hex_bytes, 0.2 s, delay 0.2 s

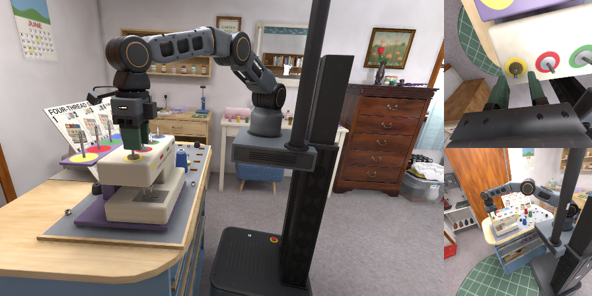R -194 161 481, 0 100 0, 4 0 100, 36. Base. Camera 406, 2 33 94, 100 -5 0

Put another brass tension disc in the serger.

91798C7387FB79F9319D0800800800
